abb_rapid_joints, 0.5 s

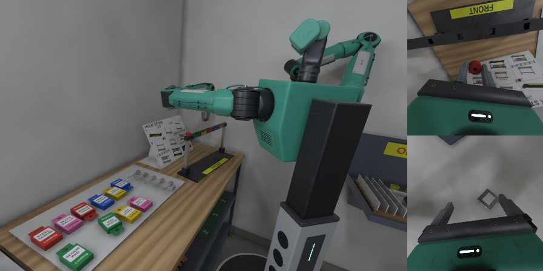R joints 155 34 -121 138 -69 114 -94, 362 -285 551, 25 -78 -57, 25 63 -74, 110. L joints 83 41 -79 91 85 -96 72, 642 236 302, -1 -1 -100, -40 92 0, 31. Torso joints 795. Base. Camera -608 605 608, 91 -27 -31, -25 -96 9
T_ROB_R: MoveAbsJ [155.4,33.6,-120.5,138.1,-68.8,114.1,-93.7], vmax, fine, tool0;
T_ROB_R: g_MoveTo 110.0;
T_ROB_L: MoveAbsJ [83.1,41.5,-78.8,91.0,85.5,-96.5,72.1], vmax, fine, tool0;
T_ROB_L: g_MoveTo 30.9;
Set_torso [794.6];
Set_base [0.0,0.0,0.0];

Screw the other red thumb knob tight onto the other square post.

T_ROB_R: MoveAbsJ [155.2,33.5,-120.7,138.4,-68.9,113.8,-93.1], vmax, fine, tool0;
T_ROB_L: MoveAbsJ [84.8,24.6,-78.9,77.5,83.7,-97.4,87.1], vmax, fine, tool0;
T_ROB_L: g_MoveTo 21.3;
Set_torso [798.4];
